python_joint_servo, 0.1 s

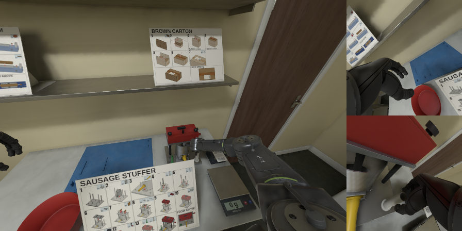R joints 59 46 -99 63 36 -55 108, 560 -438 118, 1 -2 -100, 53 -85 2, 22, tips 12 15 105, 13 63 105, 5 36 62, -9 34 55, -18 33 50. L joints 115 69 -93 118 79 -80 51, 492 270 551, -1 0 -100, -100 0 1, 36, tips 13 -15 104, 20 -64 106, 5 -64 105, -8 -34 55, -18 -33 50. Torso joints 936. Base. Head -25 35. Camera 134 -38 824, 74 -35 -57, -43 -90 0
right.servo_j([1.029, 0.807, -1.721, 1.095, 0.626, -0.959, 1.876])
right.gripper.move(0.022)
right.move_thumb(0.012, 0.015, 0.105)
right.move_index(0.013, 0.063, 0.105)
right.move_middle(0.005, 0.036, 0.062)
right.move_ring(-0.009, 0.034, 0.055)
right.move_little(-0.018, 0.033, 0.050)
left.servo_j([2.003, 1.199, -1.617, 2.067, 1.386, -1.397, 0.889])
left.gripper.move(0.036)
left.move_thumb(0.013, -0.015, 0.104)
left.move_index(0.020, -0.064, 0.106)
left.move_middle(0.005, -0.064, 0.105)
left.move_ring(-0.008, -0.034, 0.055)
left.move_little(-0.018, -0.033, 0.050)
torso.move(0.936)
base.move(0.000, 0.000, 0.000)
head.move(-0.445, 0.605)

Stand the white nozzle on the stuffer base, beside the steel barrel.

right.servo_j([1.080, 0.930, -1.705, 1.300, 0.620, -1.056, 1.878])
right.move_thumb(0.012, 0.014, 0.105)
right.move_index(0.013, 0.064, 0.105)
right.move_ring(-0.009, 0.034, 0.056)
right.move_little(-0.017, 0.033, 0.049)
left.servo_j([2.004, 1.199, -1.617, 2.069, 1.386, -1.397, 0.890])
left.gripper.move(0.037)
left.move_thumb(0.013, -0.014, 0.104)
left.move_index(0.020, -0.064, 0.105)
head.move(-0.442, 0.605)
